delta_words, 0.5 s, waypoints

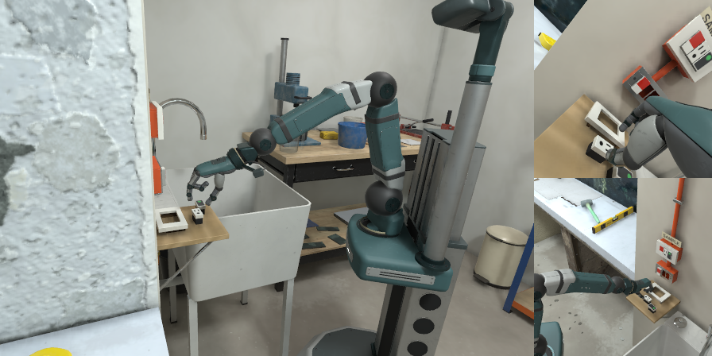R -165 367 849, -32 95 -1, -91 -31 -26, 21, tips 15 21 125, 15 72 125, 6 43 74. Base. Camera 437, 2 33 94, 100 -6 0

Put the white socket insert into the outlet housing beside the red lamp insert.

R left 7 down 36 near 3 tipaway 4 tipright 18 open 1t500501500i500501500m500500500 B500500500
